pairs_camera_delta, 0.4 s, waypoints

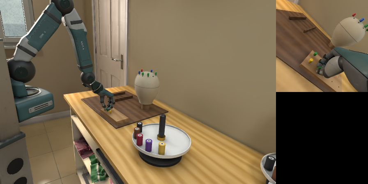R -188 96 1117, -3 95 31, 82 -15 55, 4, tips 15 37 124, 24 55 126, 6 57 125. Camera 1308, 3 -95 -32

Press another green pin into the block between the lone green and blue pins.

position x=+1 y=-13 z=-4 grip=-4 thumb thumb_x=+1 thumb_y=+15 thumb_z=-5 index index_x=-2 index_y=-7 index_z=-3 middle middle_x=+0 middle_y=-6 middle_z=-3
